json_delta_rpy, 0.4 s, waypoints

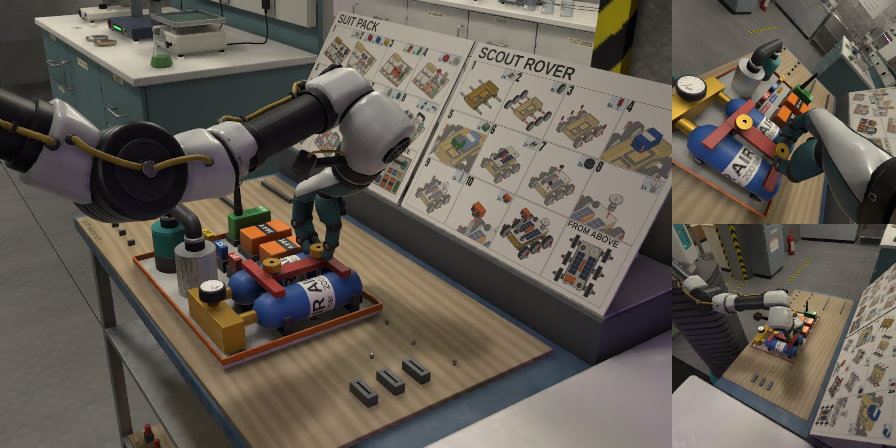R 540 -396 80, 0 0 -100, 41 91 0, 17, tips 13 31 124, 24 63 125, 6 62 125, -10 40 62, -21 40 56. Base. Camera -265 -833 535, 81 41 -42, 45 -89 0

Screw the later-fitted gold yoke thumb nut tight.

{"arm": {"position": {"x": -0.3, "y": 0.7, "z": 0.0}, "rotation": {"roll": -0.1, "pitch": 0.2, "yaw": -26.5}, "grip": 0.02, "thumb": {"thumb_x": 4.2, "thumb_y": 18.0, "thumb_z": -5.0}, "index": {"index_x": -1.9, "index_y": -9.9, "index_z": -3.2}, "middle": {"middle_x": 0.0, "middle_y": -9.1, "middle_z": -3.1}, "ring": {"ring_x": 0.0, "ring_y": -0.1, "ring_z": -3.9}, "little": {"little_x": -0.1, "little_y": 0.3, "little_z": -3.3}}, "base": {"forward": -0.2, "left": -0.1, "turn_left": 0.0}}
